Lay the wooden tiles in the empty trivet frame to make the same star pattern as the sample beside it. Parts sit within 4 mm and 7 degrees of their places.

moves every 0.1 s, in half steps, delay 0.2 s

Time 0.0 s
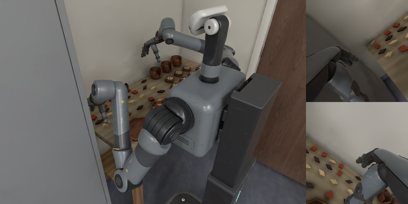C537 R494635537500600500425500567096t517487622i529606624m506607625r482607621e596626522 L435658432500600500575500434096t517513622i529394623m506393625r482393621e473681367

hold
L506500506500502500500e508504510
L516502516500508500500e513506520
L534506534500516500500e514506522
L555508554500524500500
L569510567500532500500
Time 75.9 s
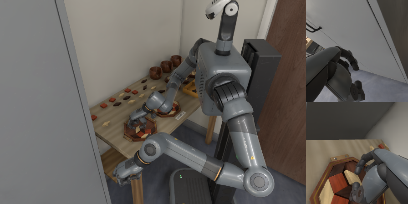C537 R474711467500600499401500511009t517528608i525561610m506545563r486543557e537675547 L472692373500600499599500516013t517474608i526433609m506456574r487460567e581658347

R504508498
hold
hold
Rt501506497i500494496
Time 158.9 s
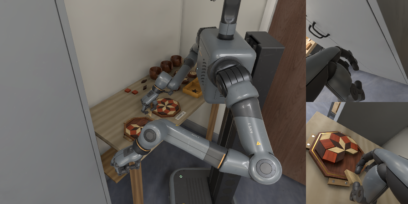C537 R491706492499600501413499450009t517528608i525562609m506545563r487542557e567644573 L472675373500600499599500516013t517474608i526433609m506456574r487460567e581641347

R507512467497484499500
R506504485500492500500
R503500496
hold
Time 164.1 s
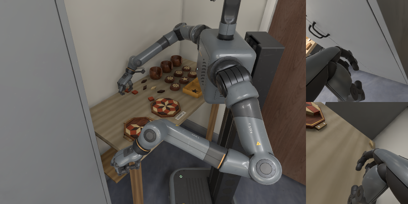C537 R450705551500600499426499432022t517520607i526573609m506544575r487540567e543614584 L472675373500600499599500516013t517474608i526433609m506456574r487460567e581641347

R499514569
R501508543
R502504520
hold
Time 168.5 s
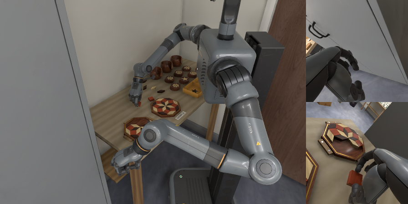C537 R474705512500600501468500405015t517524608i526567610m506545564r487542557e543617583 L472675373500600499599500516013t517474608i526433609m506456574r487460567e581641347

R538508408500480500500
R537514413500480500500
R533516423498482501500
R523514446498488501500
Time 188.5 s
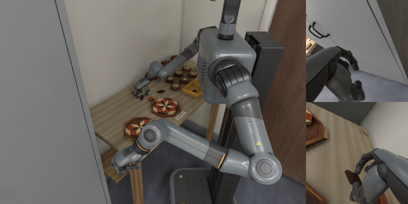C537 R476704529500600501404500473008t517528608i525562609m506545563r486543556e574633581 L472675373500600499599500516013t517474608i526433609m506456574r487460567e581641347

R490498391497472499500
R490500391498472501500
R490504391500474500500
R491510397500474500500
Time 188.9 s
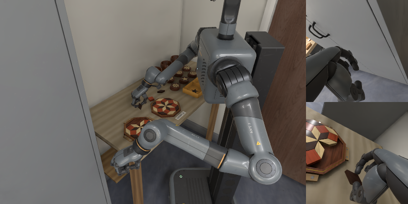C537 R474705505500600500411500454008t517528608i525562609m506545563r486543556e563642575 L472675373500600499599500516013t517474608i526433609m506456574r487460567e581641347

R492516404498476501500
R494518423498480501500
R497514449500486500500
R499508473500492500500
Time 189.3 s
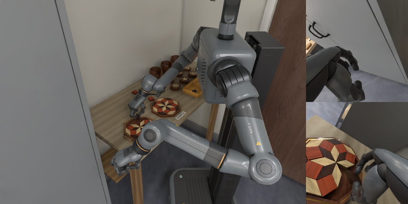C537 R472708485499600501421500439008t517528608i525562609m506545563r486543556e552650566 L472675373500600499599500516013t517474608i526433609m506456574r487460567e581641347

R499502489
R501500497
hold
hold
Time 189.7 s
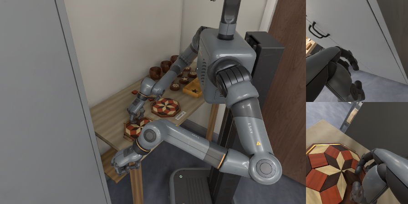C537 R472709481499600501423500436008t517528608i525562609m506545563r486543556e549652564 L472675373500600499599500516013t517474608i526433609m506456574r487460567e581641347

R499504503497502499500
R498510505
R500514504497502499500
R501516502
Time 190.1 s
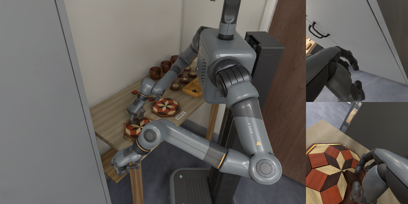C537 R472710481500600499423499437008t517528608i525562609m506545563r486543556e550652564 L472675373500600499599500516013t517474608i526433609m506456574r487460567e581641347

R503514494
R506512490
R503508494
R501504497
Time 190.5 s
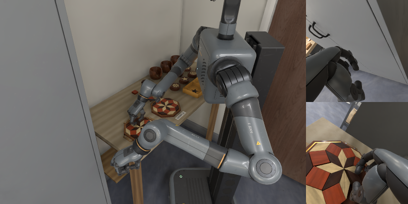C537 R473713481500600499422499437008t517528608i525562609m506545563r486543556e551653563 L472675373500600499599500516013t517474608i526433609m506456574r487460567e581641347

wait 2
Rt501506498i500495498
Rt500502499i500498499
Rt500499500i500501500
Rt500498500
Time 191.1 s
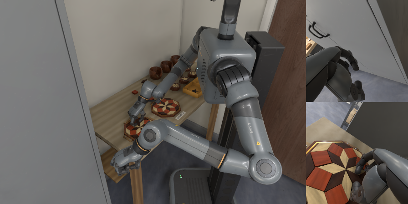C537 R473714480500600499422499437008t517528608i525562609m506545563r486543556e551653562 L472675373500600499599500516013t517474608i526433609m506456574r487460567e581641347

Rt500497500i500503500
Ri500503500
Rt500499500i500503500
hold
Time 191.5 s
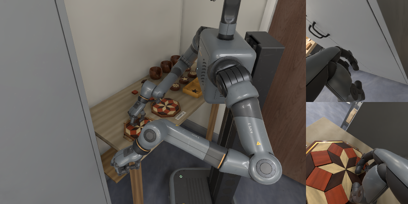C537 R473714480500600499422499437012t517526608i526564609m506545563r486543556e551653562 L472675373500600499599500516013t517474608i526433609m506456574r487460567e581641347

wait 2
R500484500500502500500
R501470506500504500500t500497500i500503500m500500501r500500501
R508460532500510500500t500494501i501507500m500499505r500499505
R517458564500518500500t500495500m500498507r500497506
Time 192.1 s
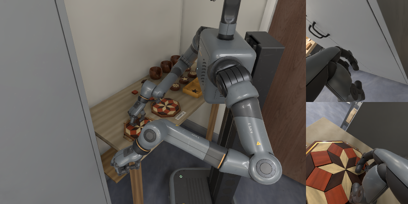C537 R473711480500600499422499438013t517525608i526566609m506545563r486543556e551653563 L472675373500600499599500516013t517474608i526433609m506456574r487460567e581641347

R524472589500522500500m500499507r500498507e556458551
R529490603502524499500m500500506r500499505
R529498607502526499500m500501504r500500504
R528502608500526500500
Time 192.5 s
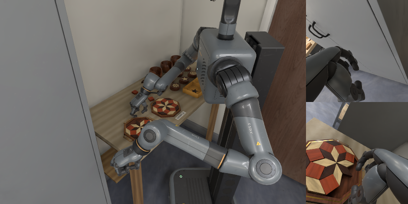C537 R476705492500600499415499447021t517520608i526572609m506543570r487540562e559647570 L472675373500600499599500516013t517474608i526433609m506456574r487460567e581641347

R527502606500524500500m500500501
R528502608502522499500m500500501r500500501
R529504607502516499500
R529506607502510499500
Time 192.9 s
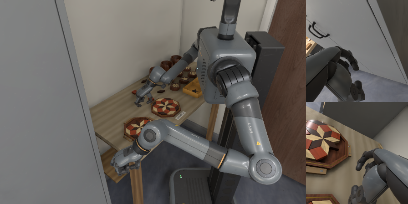C537 R483704519500600499406499466022t517520608i526573609m506544574r487540566e578633580 L472675373500600499599500516013t517474608i526433609m506456574r487460567e581641347

R527510602
R522514590
R518514566
R512510542
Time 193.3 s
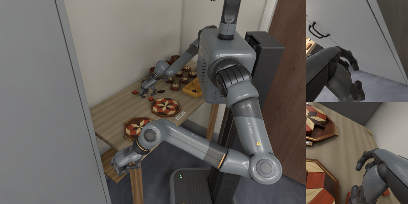C537 R489705539500600499404500472022t517520608i526573609m506544575r487540567e584621584 L472675373500600499599500516013t517474608i526433609m506456574r487460567e581641347

R504506520
R501502506
hold
hold
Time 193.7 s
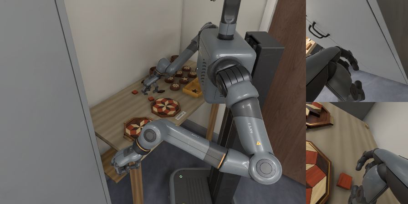C537 R491708549500600499404500472022t517520608i526573609m506544575r487540567e586614585 L472675373500600499599500516013t517474608i526433609m506456574r487460567e581641347

hold
R502506495501502502500
R501514490
R503526489
R503534489
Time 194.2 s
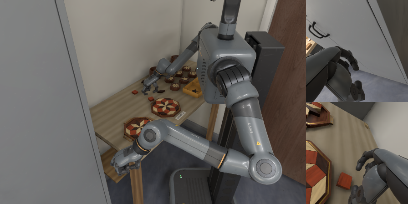C537 R491708549500600500404500472022t517520608i526573609m506544575r487540567e587616585 L472675373500600499599500516013t517474608i526433609m506456574r487460567e581641347

R501532493
R500522496
R500510500
hold
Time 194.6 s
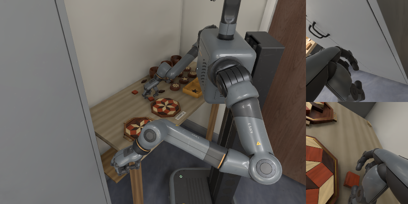C537 R492714546499600500404500473022t517520608i526573609m506544575r487540567e588623582 L472675373500600499599500516013t517474608i526433609m506456574r487460567e581641347

R500500500
Rt501503500i500497500
Rt501505500i500495500
hold
Rt500503500i500495500
